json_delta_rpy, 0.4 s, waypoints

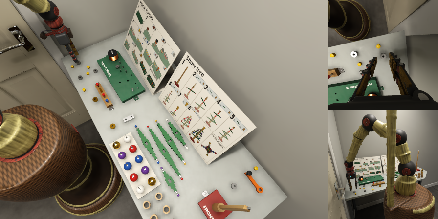R 438 344 63, -1 -1 -100, 34 94 -1, 40. Base. Camera 289 -555 877, 32 33 -89, 73 -68 1

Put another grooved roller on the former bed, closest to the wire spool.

{"arm": {"position": {"x": 1.0, "y": -0.2, "z": -28.8}, "rotation": {"roll": 0.0, "pitch": 0.0, "yaw": -0.5}}}
